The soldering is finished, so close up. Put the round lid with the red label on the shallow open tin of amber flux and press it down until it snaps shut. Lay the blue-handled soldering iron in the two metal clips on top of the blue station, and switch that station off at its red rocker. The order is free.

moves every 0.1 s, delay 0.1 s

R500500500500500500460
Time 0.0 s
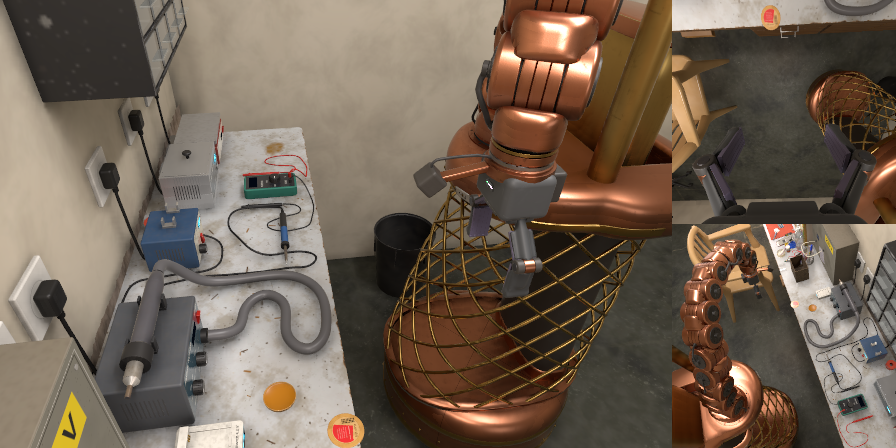C537 R549593355500600500487500599096e571502403

R499503500501498502460
R498508499503494504460
R496516498506489507460
R494523497508485510460
R492527497510482513460
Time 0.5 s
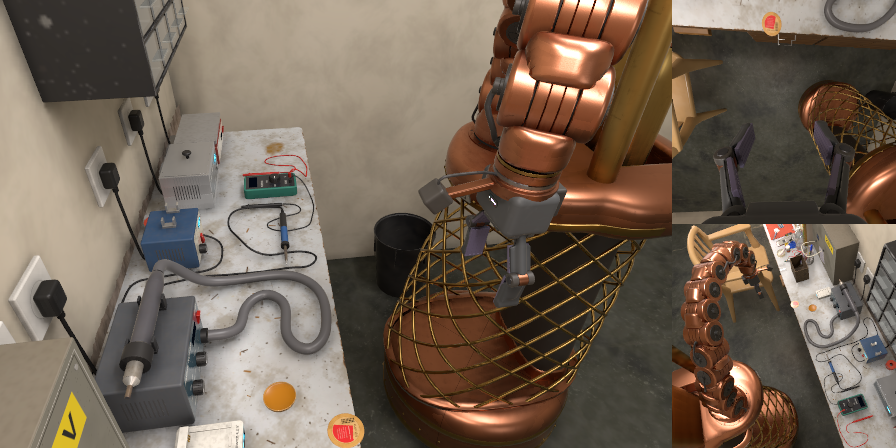C537 R547598354492600506475492597070e573505399

R492529497510481515460
R492530496510480515468
R491531496511479515500
R490530496511479515500
R491530496510479515500
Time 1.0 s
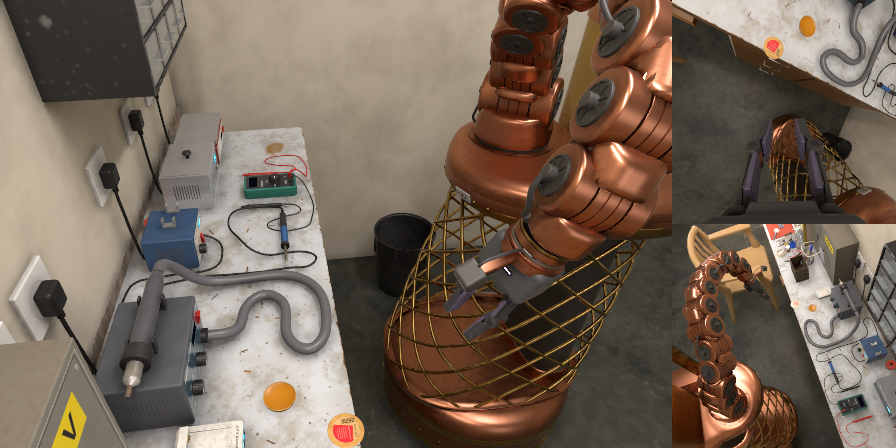C537 R543614352462591517449464578025e584521388

R492530495510479515500
R491530495511480515500
R491529495511479515500
R490530495510479515500
R489530495510479515500e516538496
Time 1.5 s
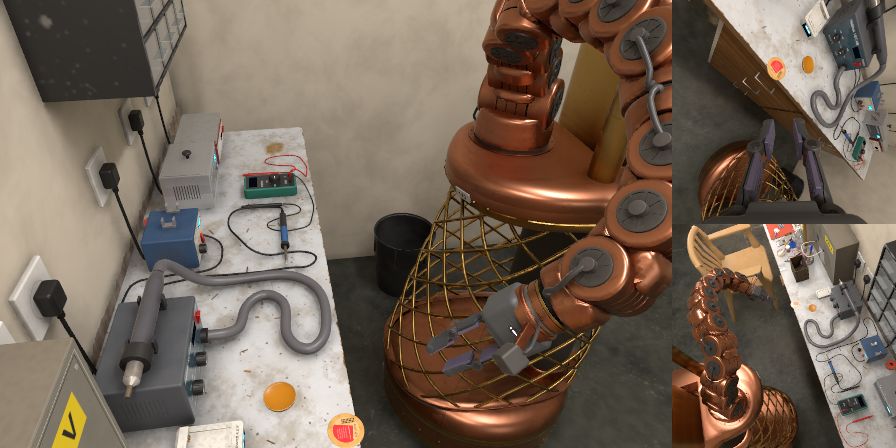C537 R538630349433573514438436545025e594543383

R487530495510479515500e513538494
R487531494510479514500e508539495
R482530495510480514500e502540497
R480528495509482513500e496537497
R480525495508484511500e492533497
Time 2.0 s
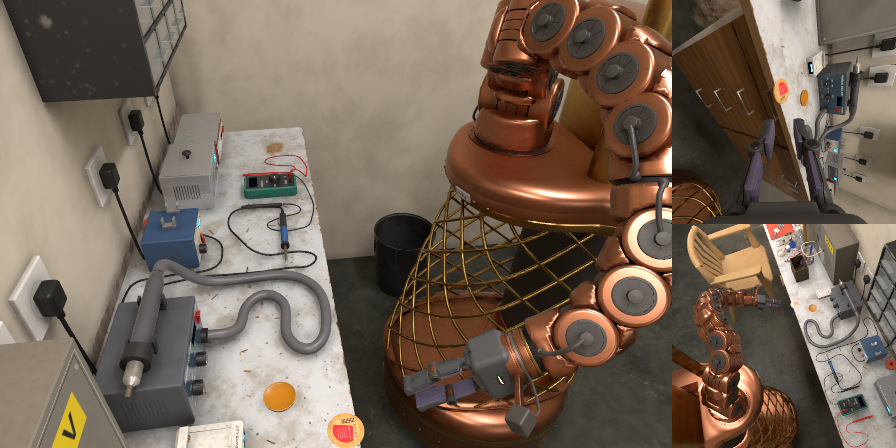C537 R529648346413550496450414507025e598568380

R483519496506487508500e490526499
R486515498504491505500e490519501
R491508499502495503500
R496504500
R499501500
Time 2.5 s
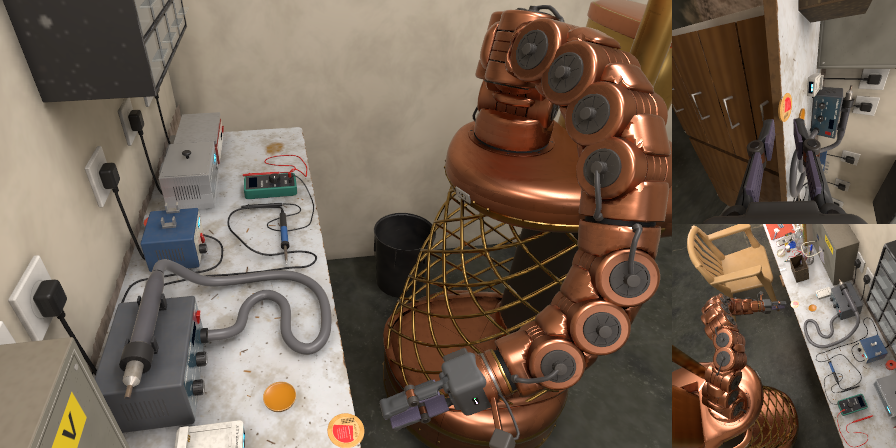C537 R523655344410542487458409494025e594576380

hold
hold
hold
hold
R499500501
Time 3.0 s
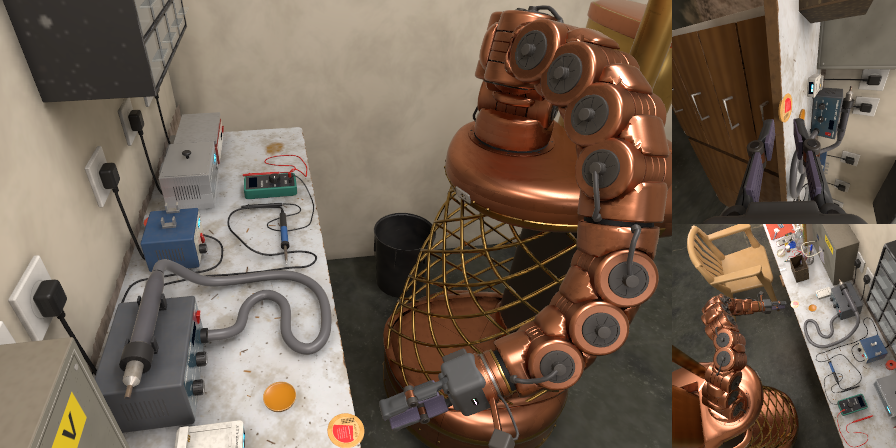C537 R523655344410542487458409494025e594577380

hold
hold
hold
R494504500
R487508499
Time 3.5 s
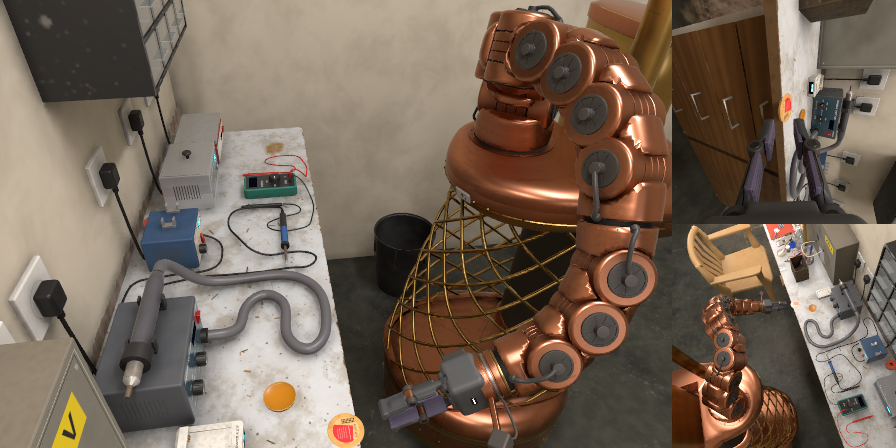C537 R522655344410542487458409494025e592577380

R483510498
R483510498
R485508498
R488505498
R493502499500500500500
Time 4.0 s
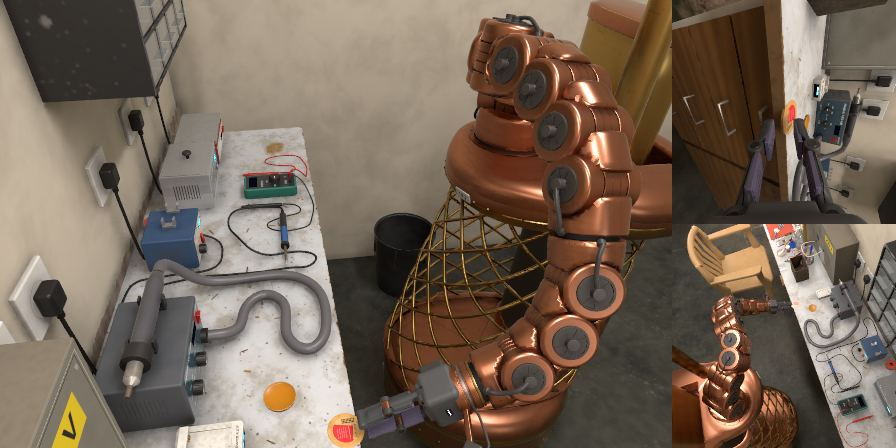C537 R514660343410542487458409494025e584582379

hold
hold
hold
hold
R500500500500500500476
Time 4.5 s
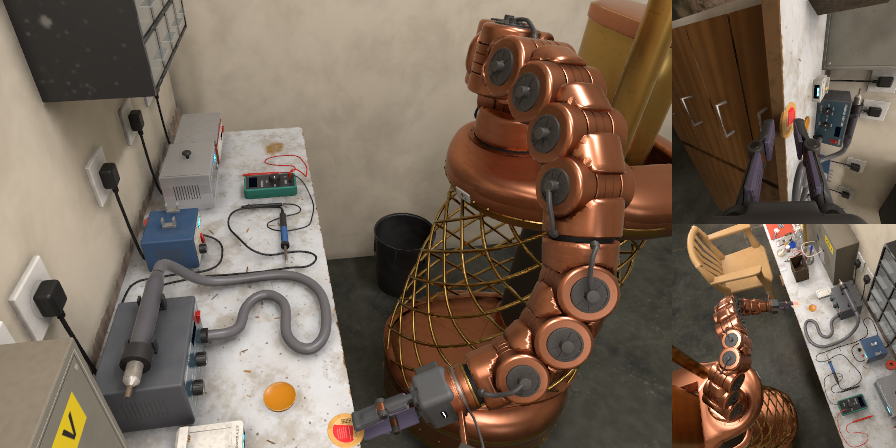C537 R513660343410542488458409494025e582582379

hold
hold
R500500501
hold
hold
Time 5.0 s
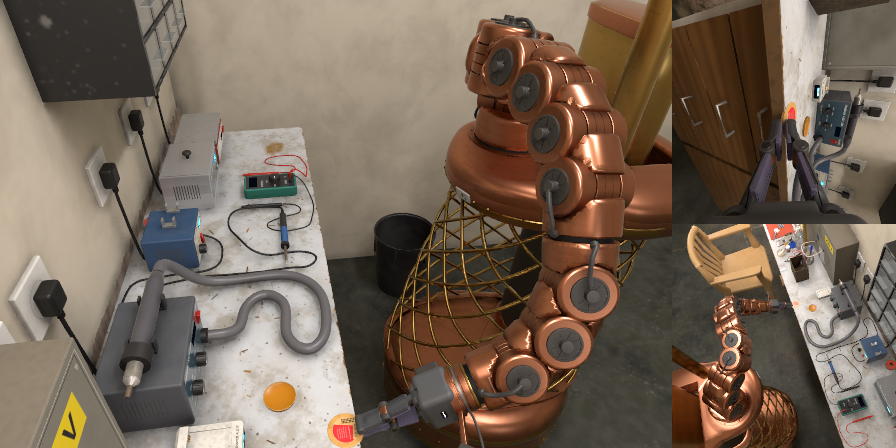C537 R513660343410542487458409494003e582582379

hold
hold
hold
hold
R499496501
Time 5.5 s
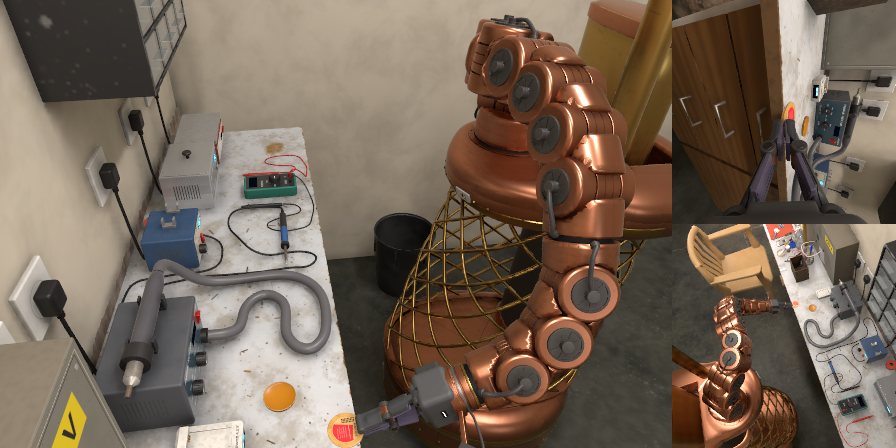C537 R513660343410542487459409494001e582583379

R496487502
R488480505
R478479510
R471483515500501500500
R468489519
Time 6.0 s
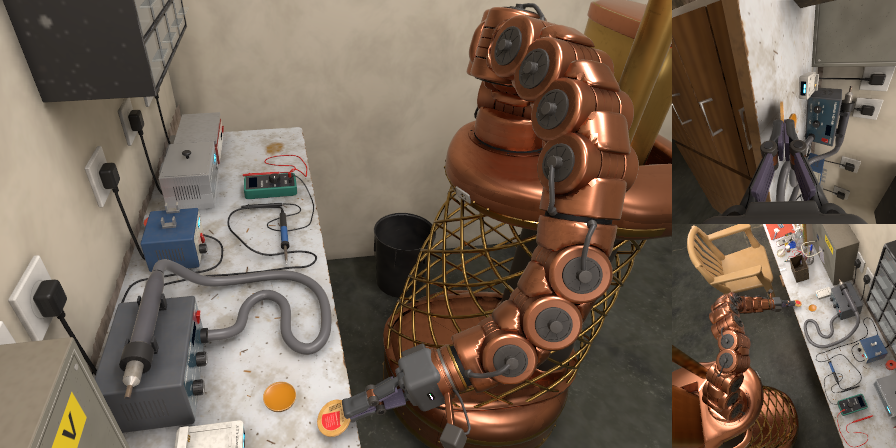C537 R507652346410542487458409494000e582576381

R467493519
R468496518
R472499516
R479501512
R488502508
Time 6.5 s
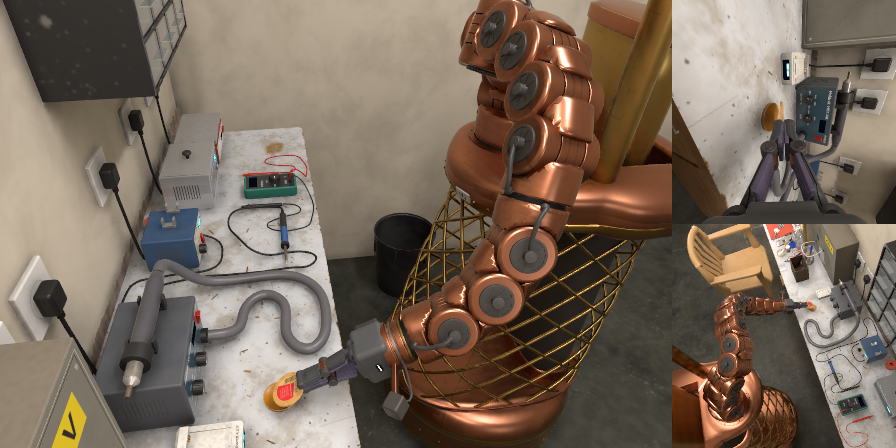C537 R489650356410542488458409494000e570573386

hold
hold
hold
R500504500
R500507500
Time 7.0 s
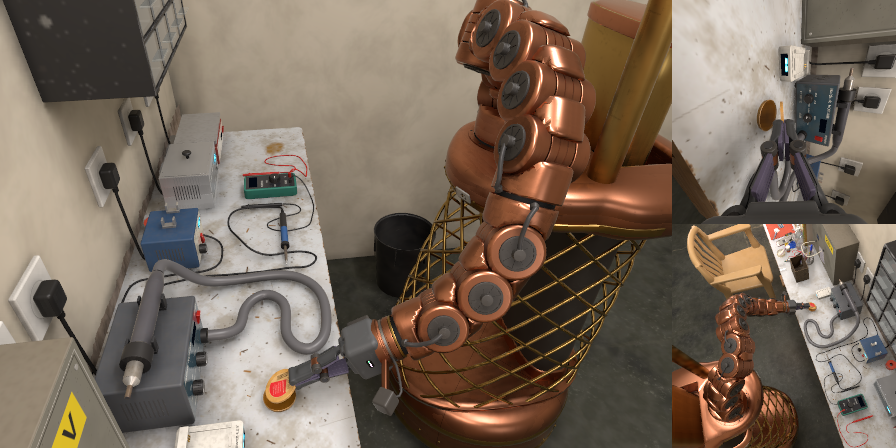C537 R488650356410542488458409494000e569573387

R500508500e497505497
R501506499e498503495
R500504499
R500501500
hold
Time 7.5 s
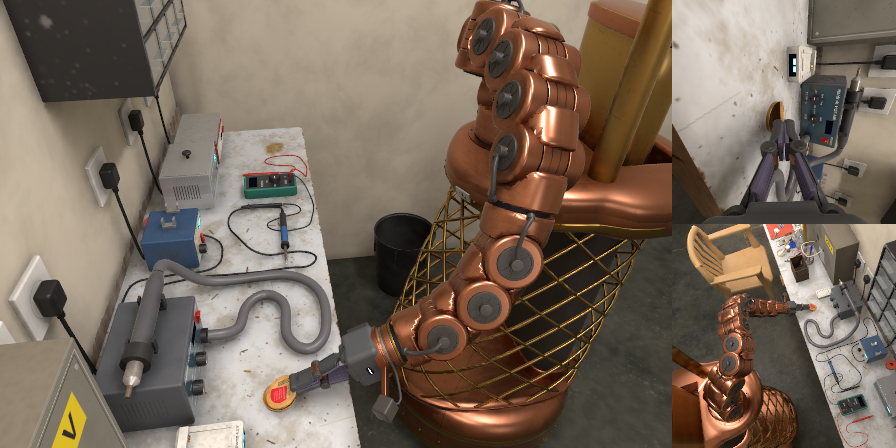C537 R488654356410542488458409494000e567576386

hold
hold
hold
hold
hold
hold
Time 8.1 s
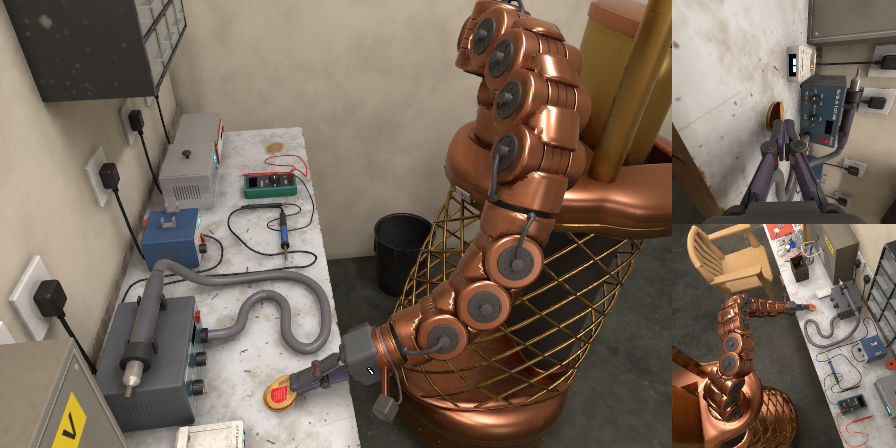C537 R489654356410542488458409494000e567576386

R500499500500500500522
hold
hold
hold
hold
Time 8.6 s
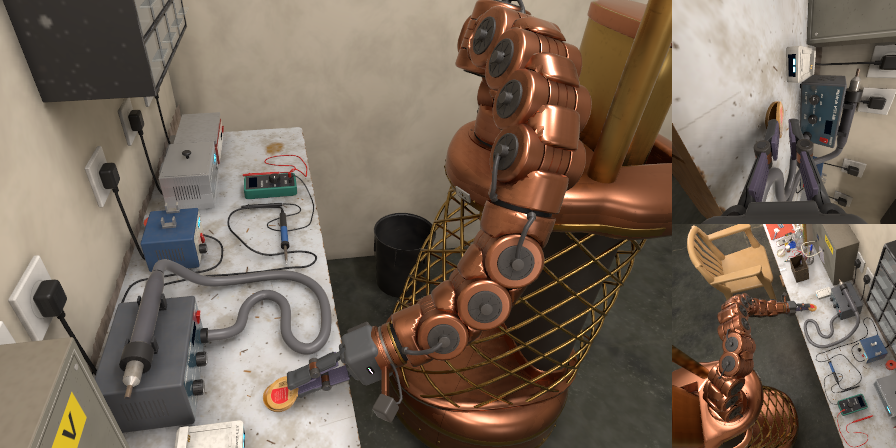C537 R489653356410542488458409494017e567575386

hold
R500500500500500498500
R499500500500500494500
R497499500501500490500
R496499500502500486500
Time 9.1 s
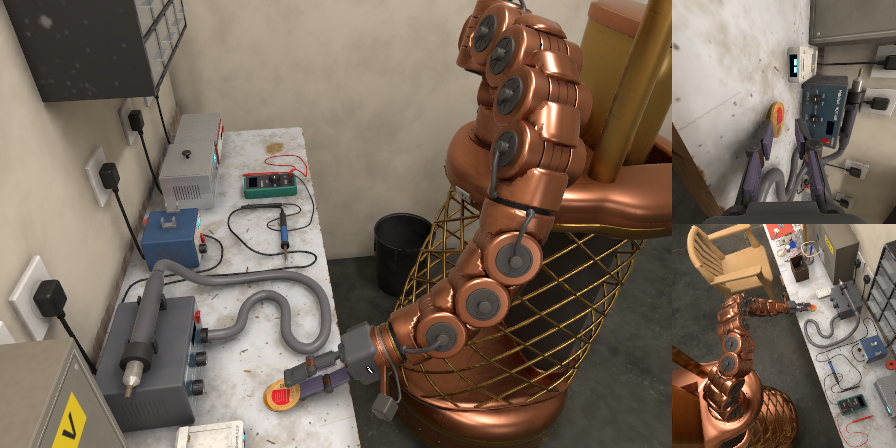C537 R488653356413547488453412494028e565571385

R497500500503500483500
R497499500503500482500
R497498499502500482500
R497498499501500483500
R498500499501500485500
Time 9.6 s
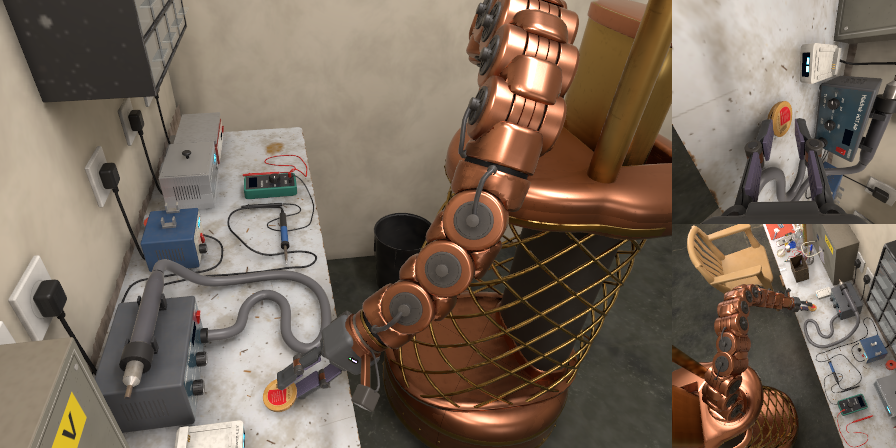C537 R487653356428569491432428491028e555559385

R498500500501500487500
R498500500501500488500
R498500500502499490500
R499501500502499491500
R499501501501500492500
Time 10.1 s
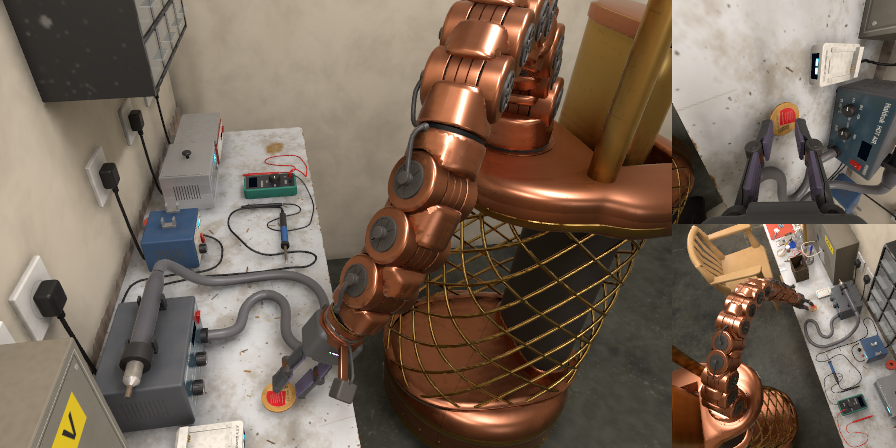C537 R485653355446584493417446489028e541551388

R499500501500500495500
R501500501500500498500
R502500501
hold
hold
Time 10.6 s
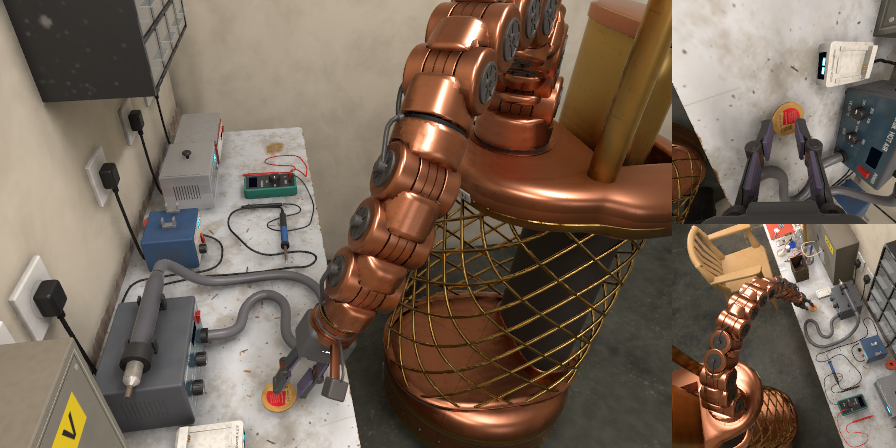C537 R486653356454588493412453488028e537551390

hold
hold
R494499500500500500472
R488498499
R486499498
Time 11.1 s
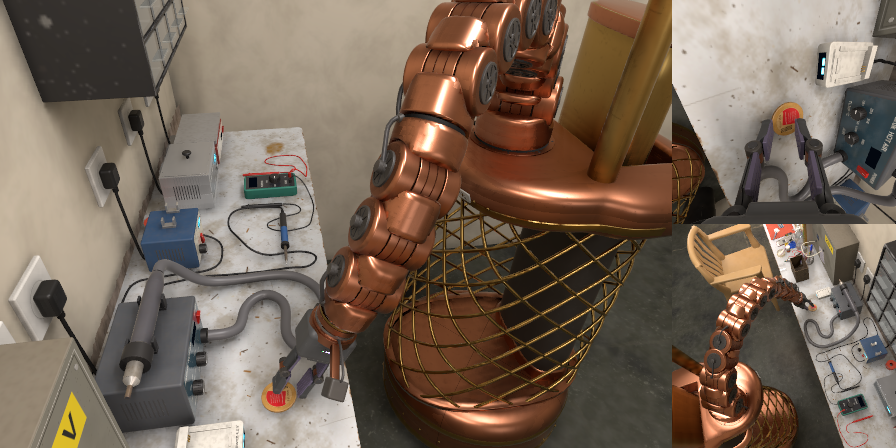C537 R484653355453588493412453488027e535551391

R488501497
R492504498
R496507499
R499509500
R500509500
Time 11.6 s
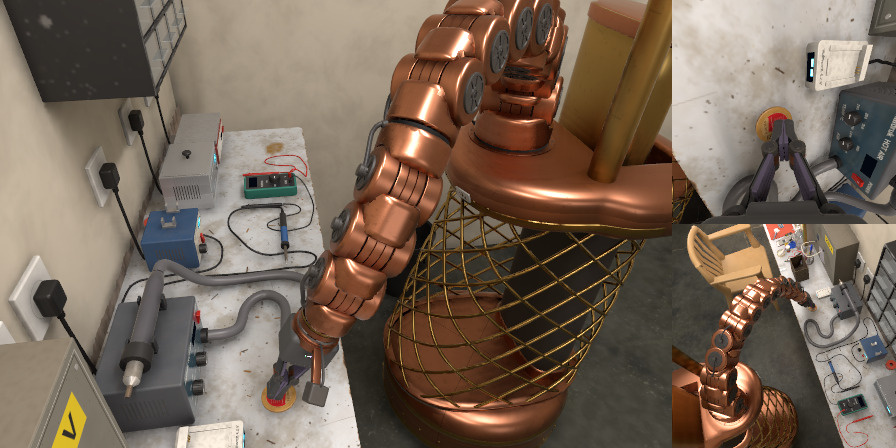C537 R480656355454588493412453488000e533555390

R500507500
R500509501
hold
R500507501
R500503501501500499500
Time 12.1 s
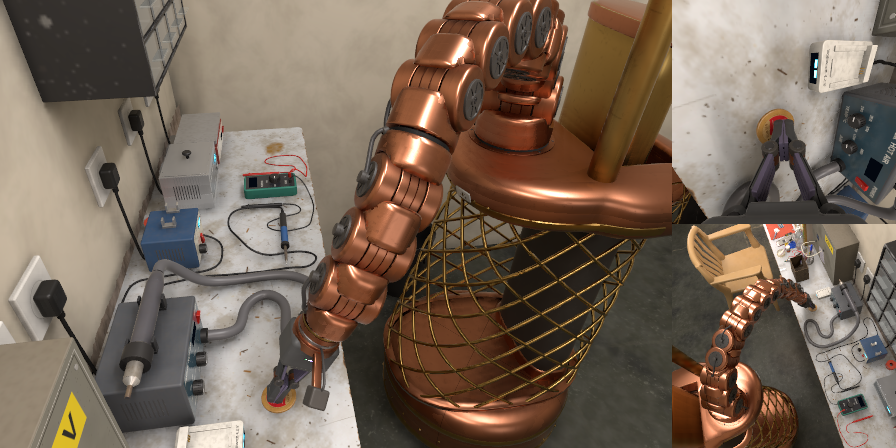C537 R480656355453588493413452488000e533555390

R500498501
R500491501
R500485500
R500489500
hold
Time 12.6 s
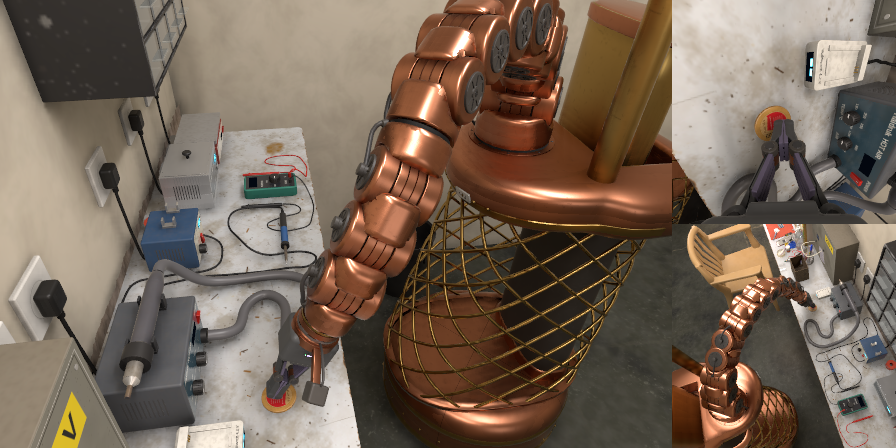C537 R480653355454588494412453488000e534552391

R500499500
hold
hold
hold
R500489503500500500540
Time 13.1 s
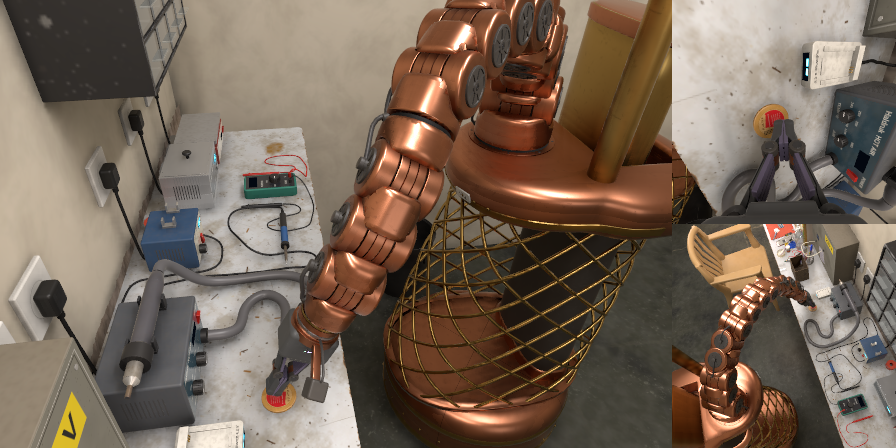C537 R480652355454588494412453488000e534552391

R499478510
R498471525500500497500
R497473541501500495500
R496479554501500493500
R495487562502500491500
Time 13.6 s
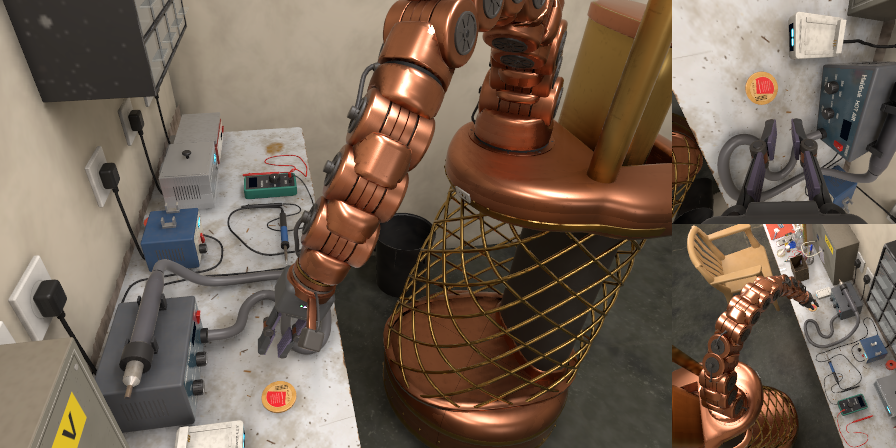C537 R479640367457590493411456488024e531540400

R496494566502500490500
R497497566502500490500e473486560
R496498566502500491500e474491563
R496499567502501490500
R497499567502501490500
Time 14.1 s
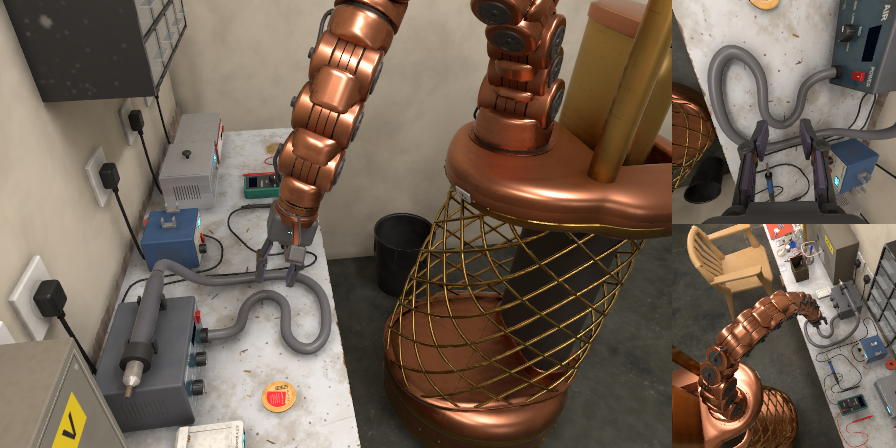C537 R476637401471595495405470487040e518529430

R496498566502500490500
R496499565502500491500
R496500566503500491500
R497504564503500490500
R497509560502500490500
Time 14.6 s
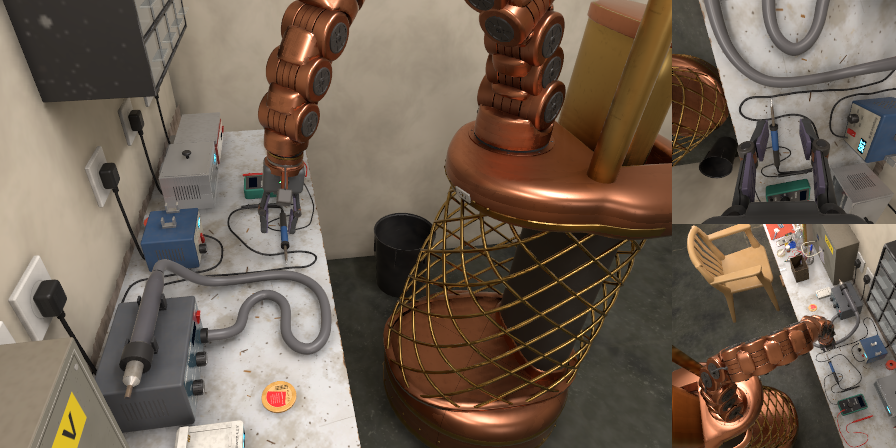C537 R474637439488599497402488486040e508529469

R498516551502500491500
R498520538502500493500
R500521525502500494500
R501517515502500496500
R500509506
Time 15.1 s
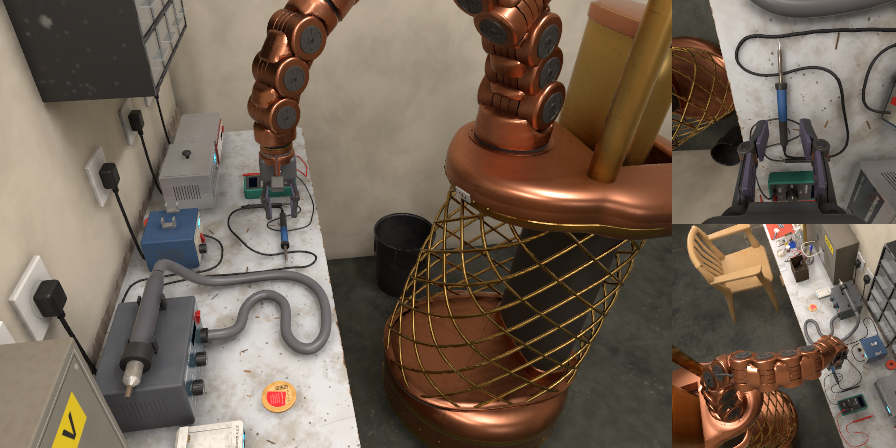C537 R473645456500600499401499486040e505537482

R500503502
hold
hold
R500507500
R500514501
R501518501
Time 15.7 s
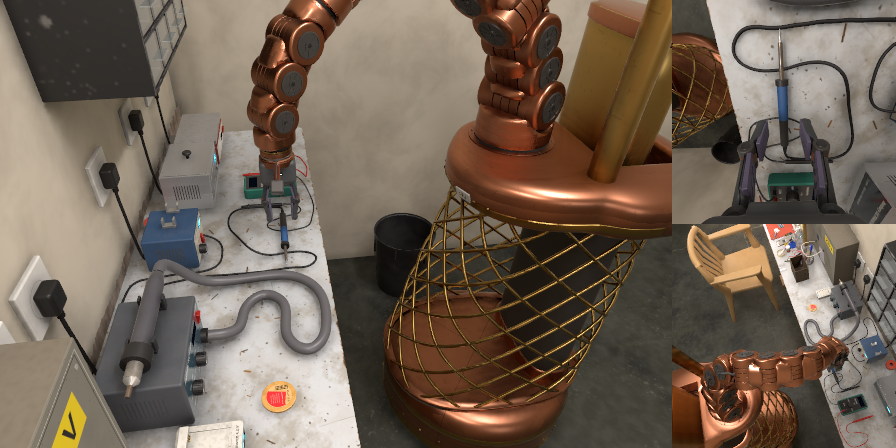C537 R473647457500600500401500486040e504539481

R501518501
R500515500
R500511500
R500506500
hold
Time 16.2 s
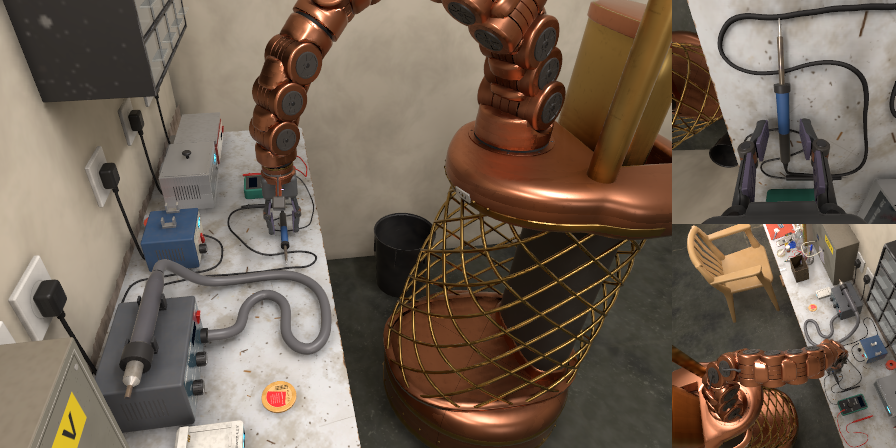C537 R473656457500600500401500486040e501545479

hold
R500500500500500500460
hold
hold
hold
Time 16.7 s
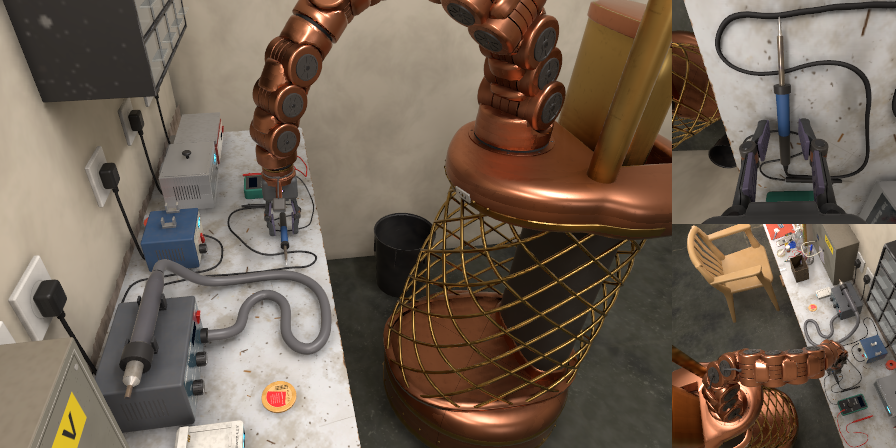C537 R473657457500600500401500486034e501545479

hold
hold
hold
hold
hold
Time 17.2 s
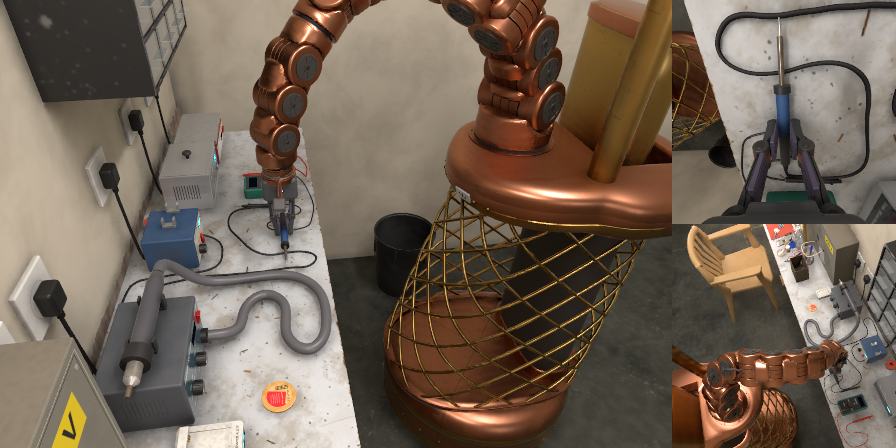C537 R473656457500600500401500486014e501545479

hold
R499498500
R497489500500500502500
R494477499499500505500
R484466496499500508500
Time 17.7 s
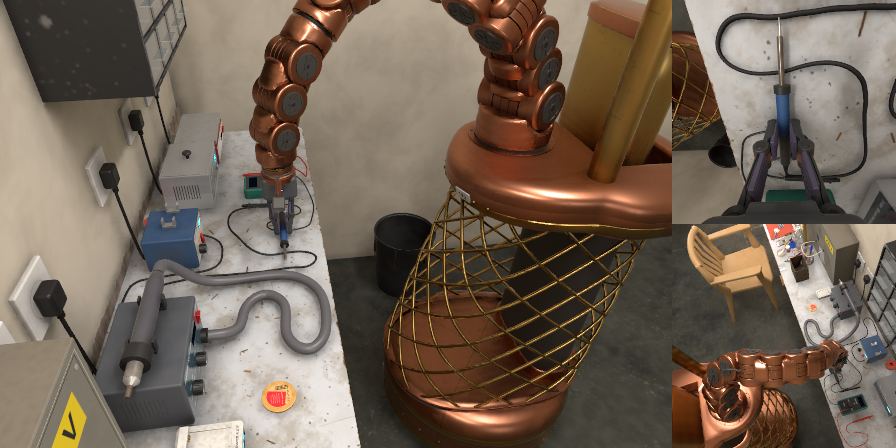C537 R472655457499600500401499486014e501544479

R472461492498500511500
R462463488498500515500
R456469487497500517500
R451473486497500518500e500490490
R448476487497500517500
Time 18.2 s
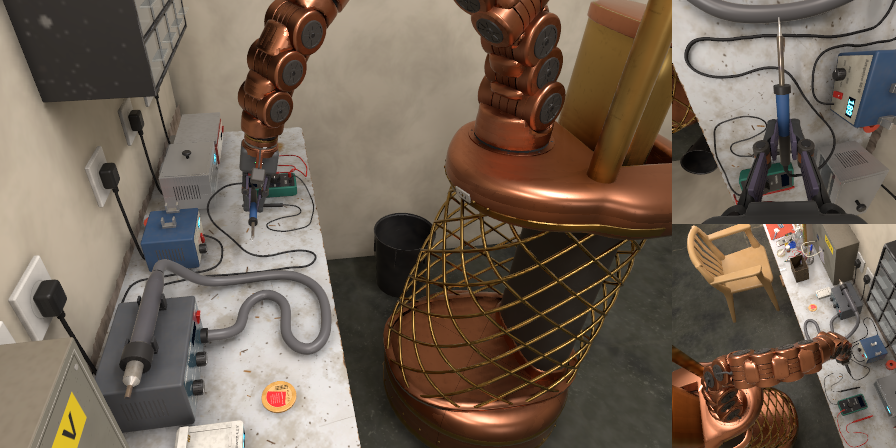C537 R454635452474597496404474487014e504531477

R445481487498500516500
R445488489498500515500
R450496490499500512500
R457500494499500508500
R466504496500500505500
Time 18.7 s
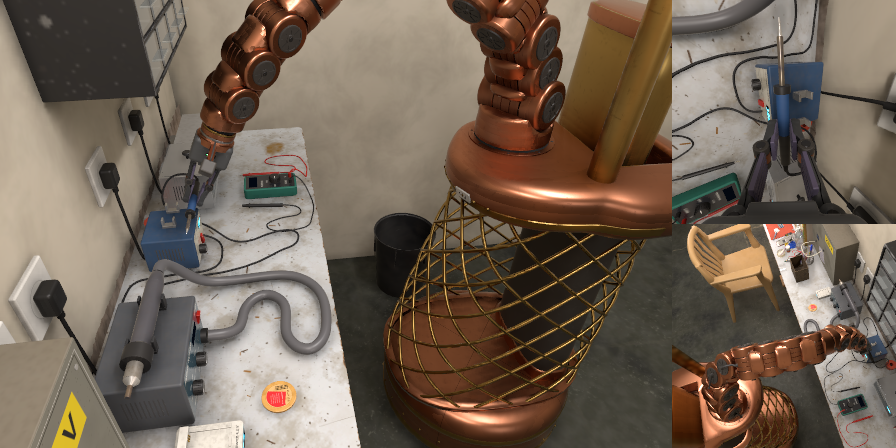C537 R429629446455589493412454488014e500534470

R477506498
R488503499
R496502500500500502500
hold
hold
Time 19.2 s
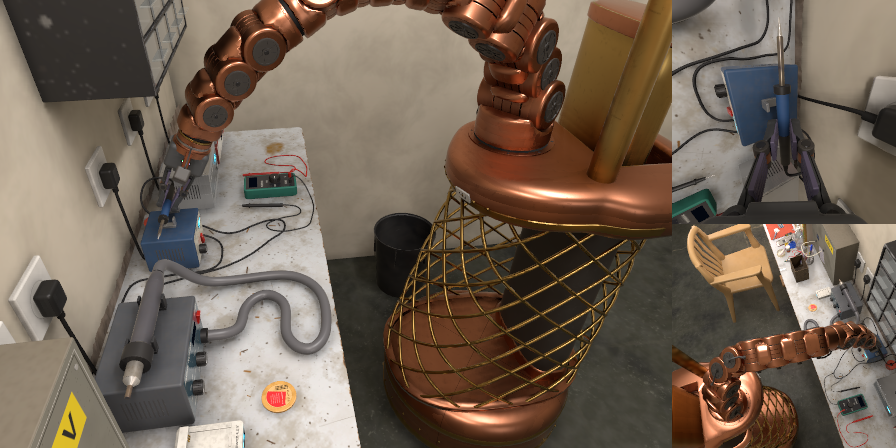C537 R419630445451587493414450488014e496540464

hold
hold
R500501501
hold
hold
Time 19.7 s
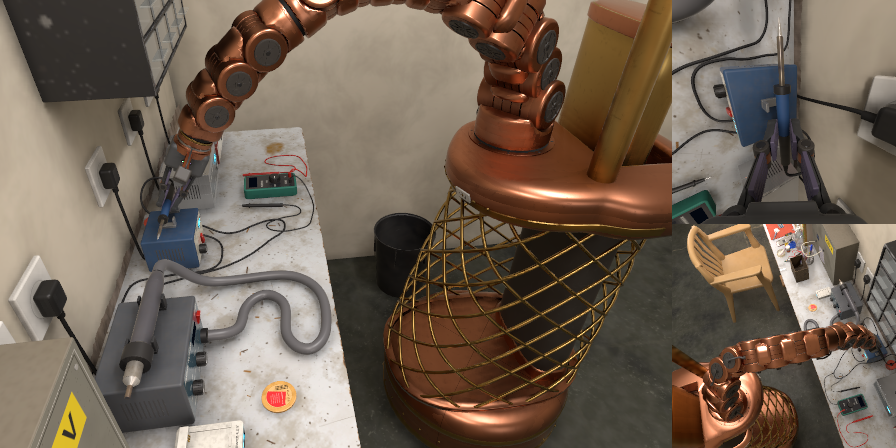C537 R419631445450586493414450488014e496540465

R500500500
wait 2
R501503500
R501507500
R500509500
R500509500
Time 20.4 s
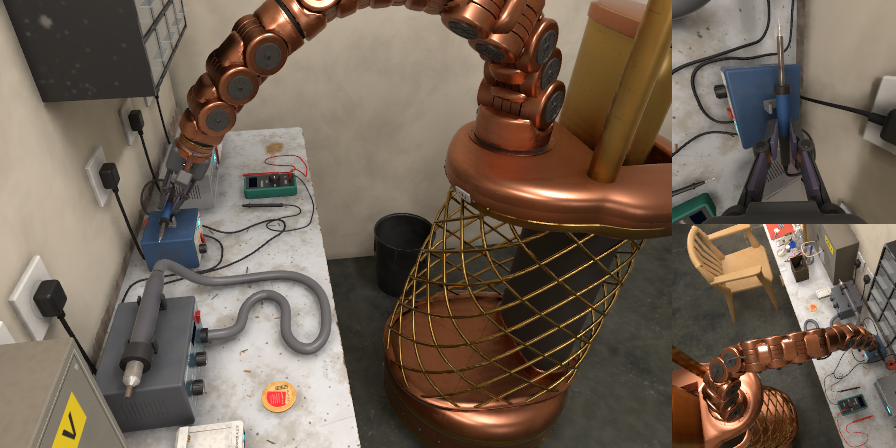C537 R419633445450586493414450488014e495541464

R500508500
R500506500
R500504500
hold
hold
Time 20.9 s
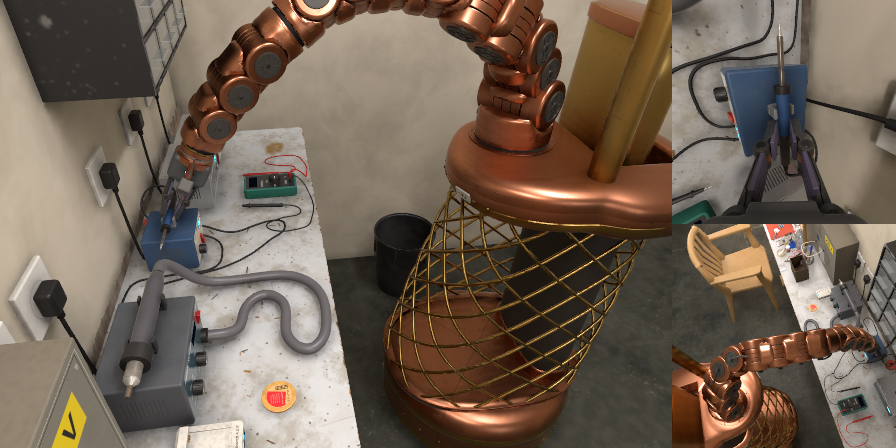C537 R419636445450586492415450488014e495543464

R500500500501501499511
hold
R500500500500500500500
hold
R501500501
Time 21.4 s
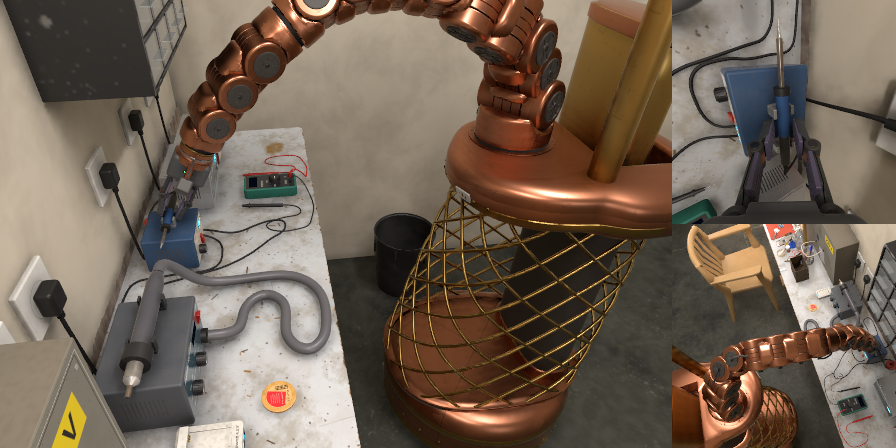C537 R419636445450587493414450488025e495543463

R505493501
R512486502
R523485504e516485519
R533491505
R535496504
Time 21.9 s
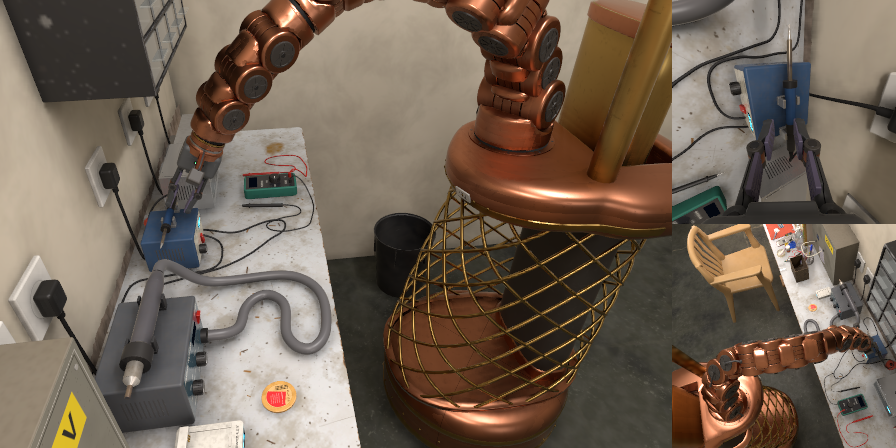C537 R428631446450586493415449489025e501537471

R533502504
R527503503
R520503503
R510502502
R504501501500500499500
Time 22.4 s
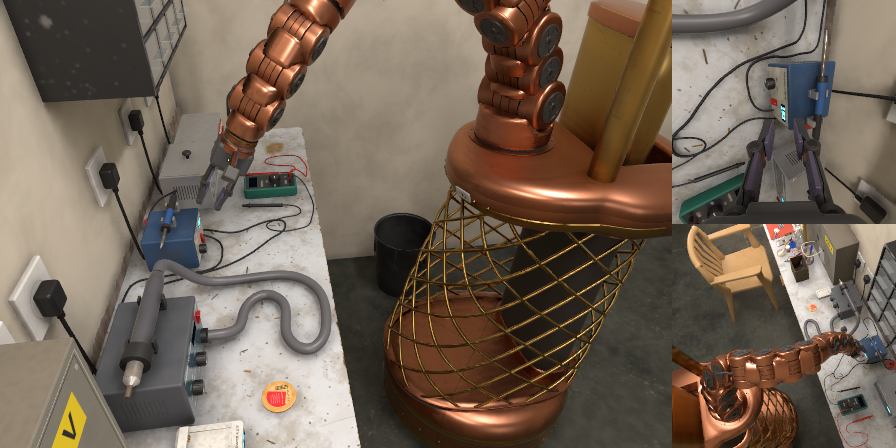C537 R440631448450586493415449488025e505535478

hold
hold
hold
hold
hold
R501500499
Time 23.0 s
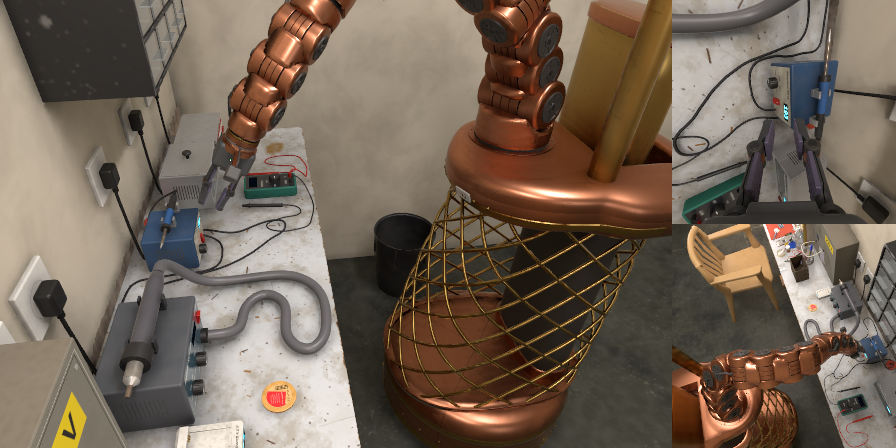C537 R440631448450587493414450488025e505535478

hold
hold
hold
R500508500500500500475
R500517499
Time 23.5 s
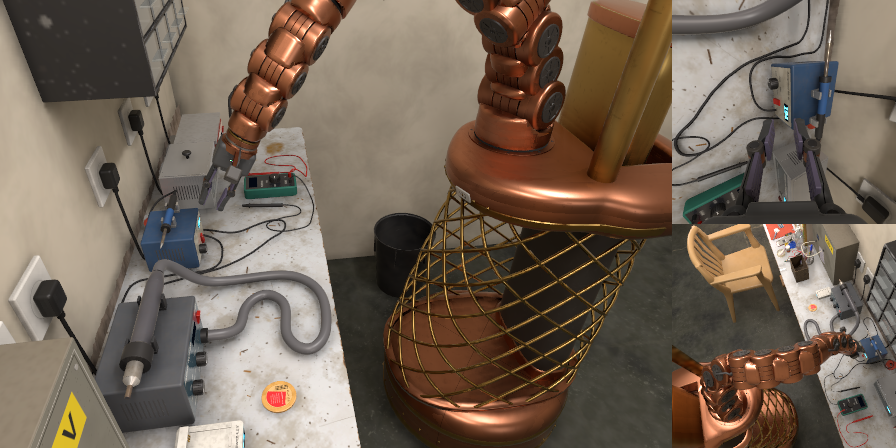C537 R440632447450587493414450488025e505535478

R499528498
R500535498
R498536499
R496532499
R494526499
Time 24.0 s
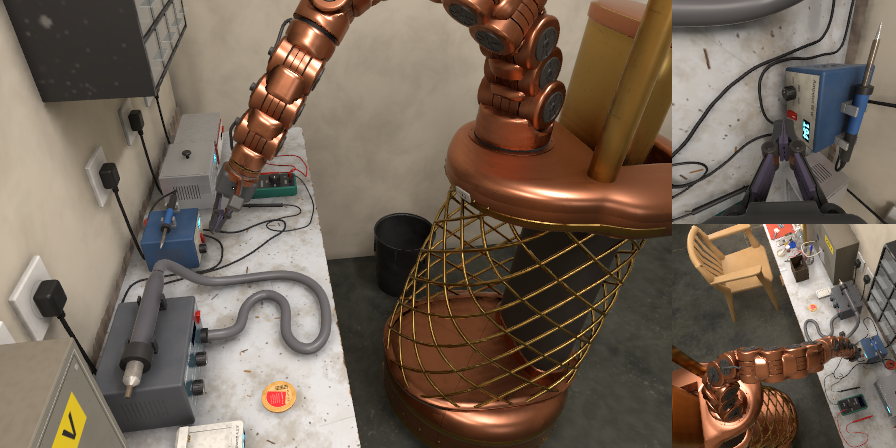C537 R439650446451587493414450488000e500548473

R492517500
R492509501
R493505500
R494502499
R495501499
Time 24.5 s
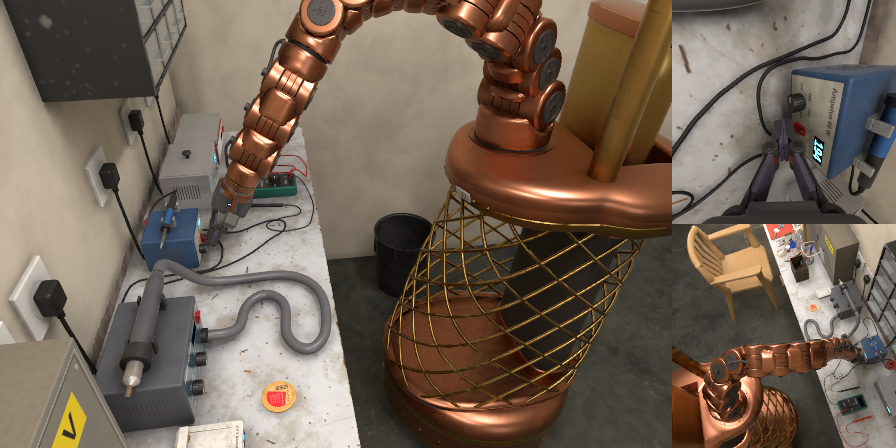C537 R436655446451587494414450488000e498552469

R496501500
R496500500
R498500500
R499500500
R505498501
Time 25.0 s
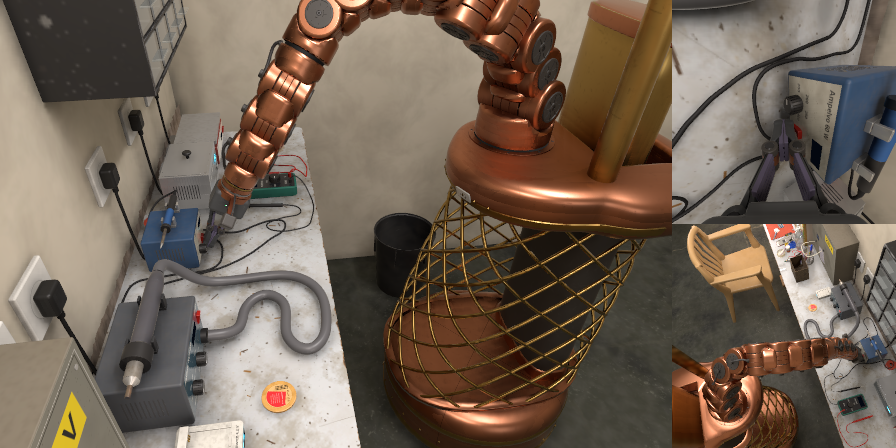C537 R435656446451587493414450488000e496552468

R513494502
R520487502e513490519
R521481502
R517479504
R514483502
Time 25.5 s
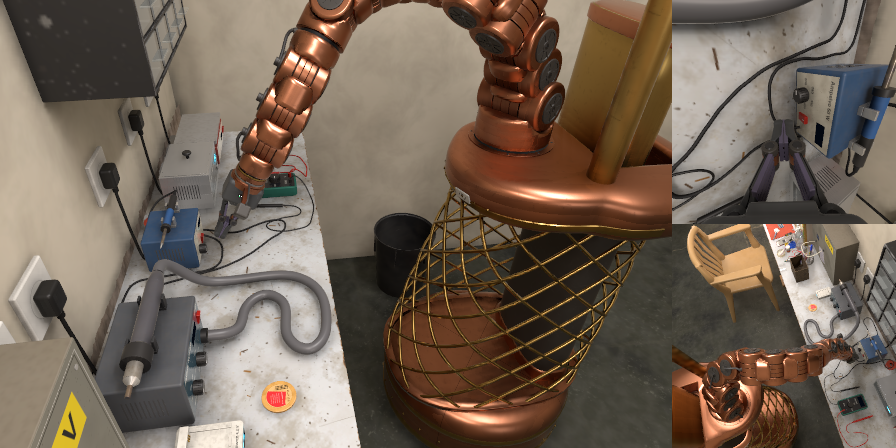C537 R444648447450586493415449488000e503547478

R507491503
hold
R501501501
hold
hold
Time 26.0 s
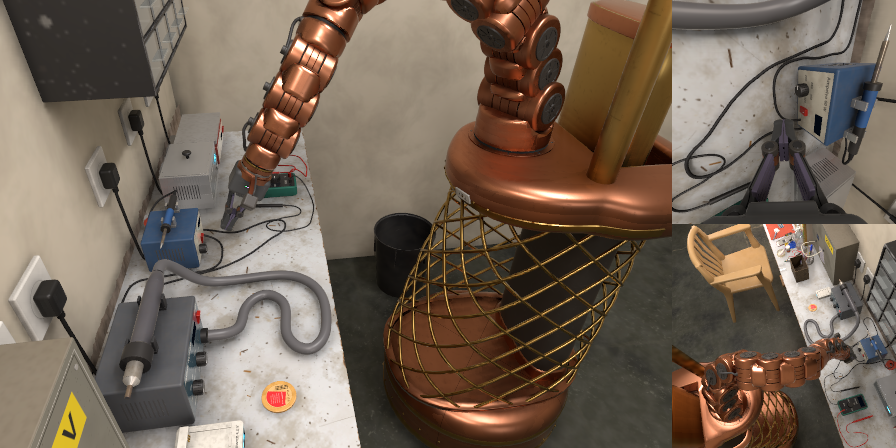C537 R446646447450586493414450488000e505545479

R506491500500500500540
R514481502500500500540
R523471503500500500540
R527465504500500499540e517465513
R528465504500500499540e518464509
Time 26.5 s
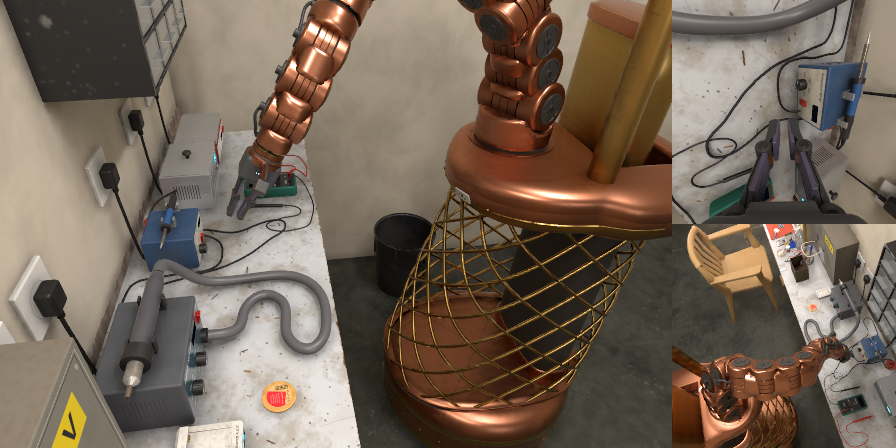C537 R453636448449586493415449488014e509541485

R524470505501500499540e518474511
R518478503500500498540
R512485502500500499540
R506492501500500499540
R502497501500500499540
